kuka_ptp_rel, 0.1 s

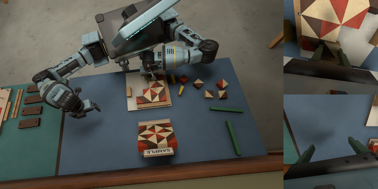R joints 142 67 -83 105 105 -112 41, 457 -381 171, -1 0 -100, 0 100 0, 110. L joints 136 18 -88 129 104 -87 -83, 314 28 63, -1 0 -100, -23 -97 0, 47. Torso joints 313. Base. Camera 784 -107 937, -39 5 -92, 32 94 -9

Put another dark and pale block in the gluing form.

L: PTP_REL {A1 -0.19, A2 -0.07, A3 -0.22, A4 -0.11, A5 -0.30, A6 0.09, A7 -0.07}
L: GRIP(37.5)
